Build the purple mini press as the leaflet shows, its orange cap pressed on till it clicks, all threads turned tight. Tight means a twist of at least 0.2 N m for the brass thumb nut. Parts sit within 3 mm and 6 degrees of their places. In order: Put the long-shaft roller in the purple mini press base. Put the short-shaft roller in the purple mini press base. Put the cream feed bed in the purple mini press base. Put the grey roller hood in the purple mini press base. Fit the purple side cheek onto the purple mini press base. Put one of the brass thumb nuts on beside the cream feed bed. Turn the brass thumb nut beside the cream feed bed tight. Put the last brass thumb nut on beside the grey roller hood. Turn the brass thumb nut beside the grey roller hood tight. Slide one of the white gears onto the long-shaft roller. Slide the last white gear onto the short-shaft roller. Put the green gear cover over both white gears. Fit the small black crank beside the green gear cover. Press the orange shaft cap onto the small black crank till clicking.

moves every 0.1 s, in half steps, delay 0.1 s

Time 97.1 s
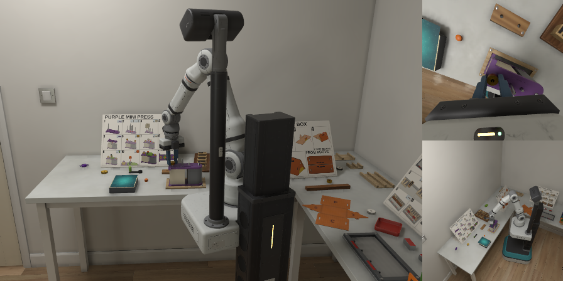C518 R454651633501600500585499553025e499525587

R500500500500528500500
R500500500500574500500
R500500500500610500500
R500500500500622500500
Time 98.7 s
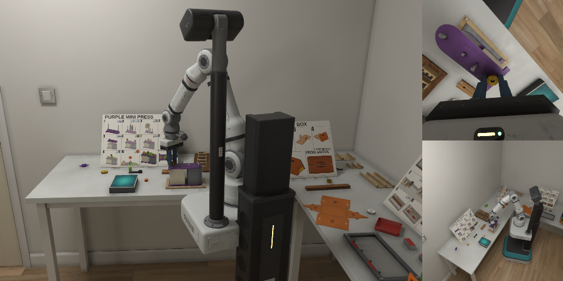C518 R454651633501600500422500437025e499525587

R500500500500624500500
R500500500500624500500
R500500500499624501500
R500500500499624501500
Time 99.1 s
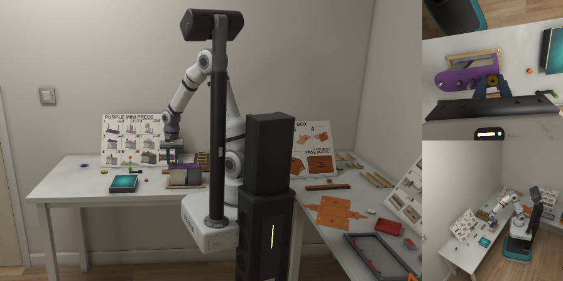C518 R454651633501600500405501532025e499525587

R500500500500624500500
R500500500500626500500
R500500500500626500500
R500500500501624501500
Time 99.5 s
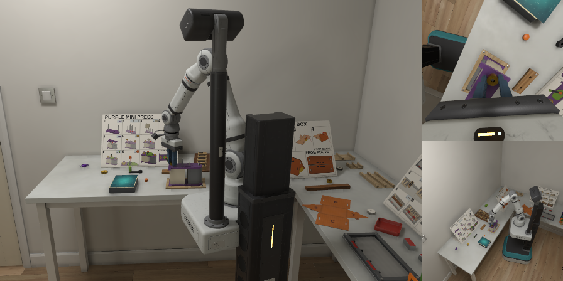C518 R454651633501600500455501590025e499525587

R500500500501624501500
R500500500500624500500
R500500500500598500500
R500500500500550500500
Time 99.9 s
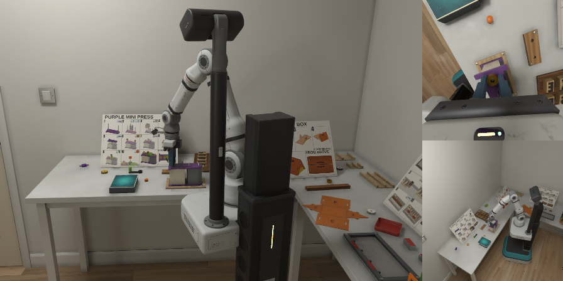C518 R454651633501600500540500592025e499525587

hold
hold
R500500500500500500510
R500500500500500500508
hold
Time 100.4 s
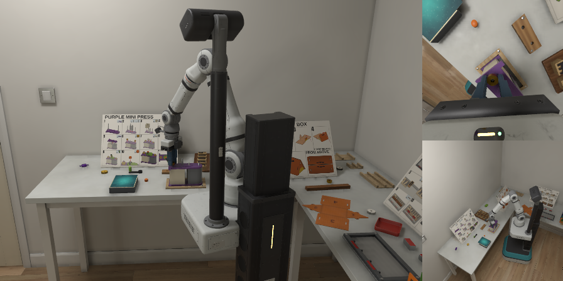C518 R454651633501600500551500586025e499525587

hold
R500500500500492500500
R500498500500450500500
R500498500500406500500
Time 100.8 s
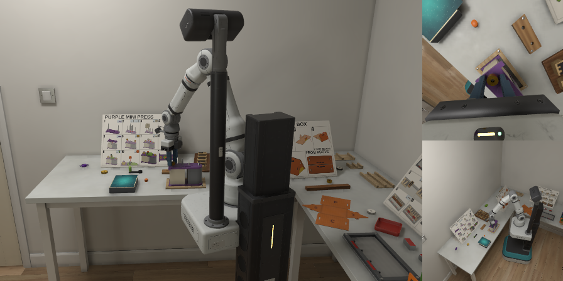C518 R454651633501600500546500589033e499525587

R500500500500382500500
R500500500500376500500
R500500500500376500500
R500500500500376500500
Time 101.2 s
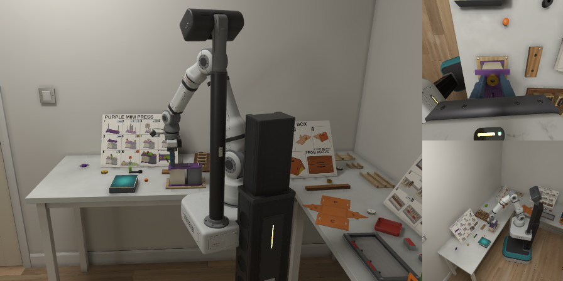C518 R454651633501600500455500589033e499525587

R500500500500376500500
R500500500500376500500
R500500500500376500500
R500500500500374500500
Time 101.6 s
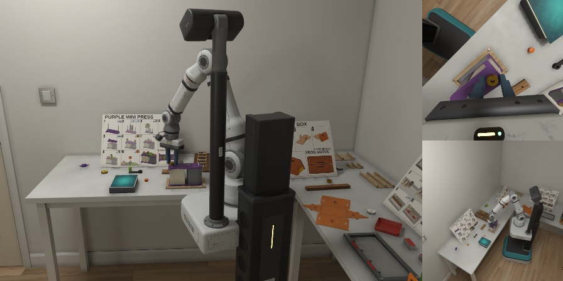C518 R454651633500600500405500532033e499525587

R500500500500374500500
R501498499500376500500
R501498499501376499500
R500500500501376499500
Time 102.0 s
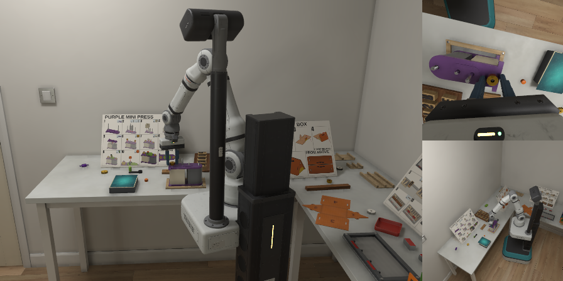C518 R454651633500600500416500446033e499525587

R500500500500376500500
R500500500499376499500
R500500500500376500500
R500500500500376500500
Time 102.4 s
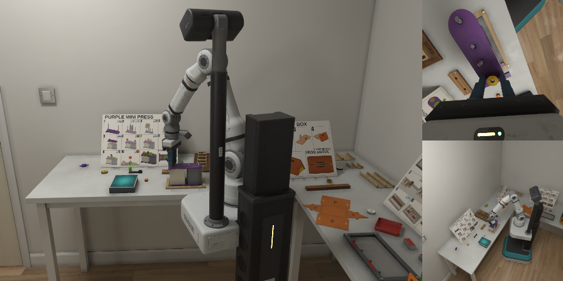C518 R454651633501600500490500401033e499525587

R501500501500376500500
R500498500501376499500
R500500500501376499500
R500500500500374500500
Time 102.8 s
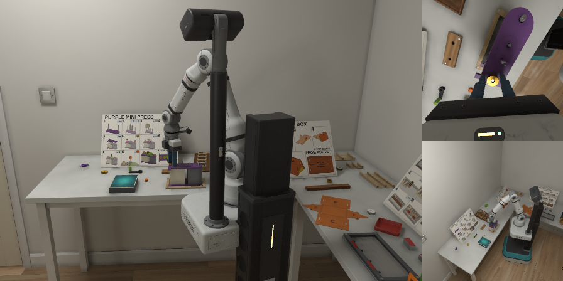C518 R454651633501600500571499429033e499525587

R500500500500374500500
R500500500500376500500
R500500500500376500500
R500500500500384500467
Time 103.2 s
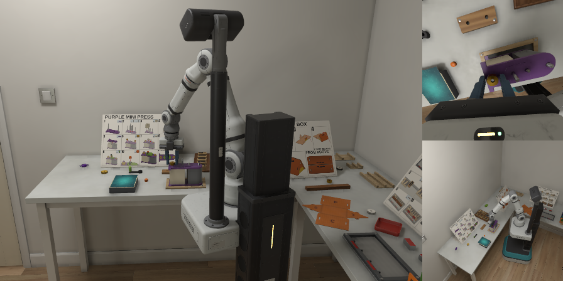C518 R454651633501600500599499511033e499525587

R500498500500426500500
R500498500500470500500
hold
R500500500
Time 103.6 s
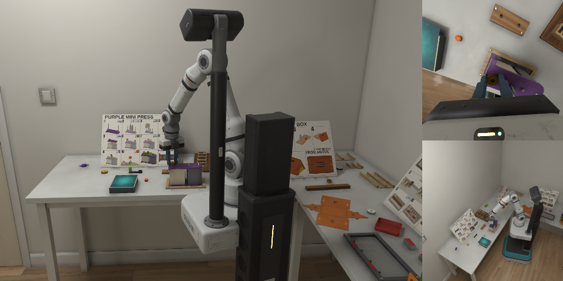C518 R454651633501600500584499554024e499525587

hold
R500500500500510500500
R500500500500550500500
R500500500500594500500
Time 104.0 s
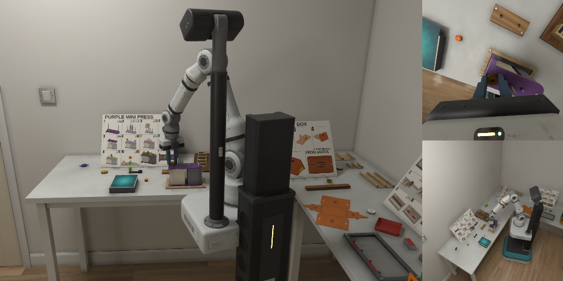C518 R454651633501600500588499548024e499525587

R500500500500620500500
R500500500500624500500
R500500500500624500500
R500500500501624501500
